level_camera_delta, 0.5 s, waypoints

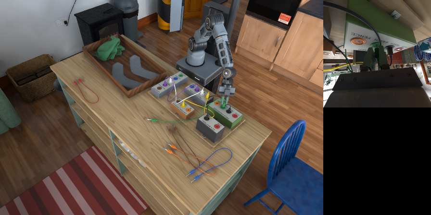R 412 1061 1005, -8 85 -52, 99 2 -14, 13. Base. Camera 1171, 1 74 67, 100 -1 0

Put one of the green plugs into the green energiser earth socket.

R502524500501499500487 B500500500
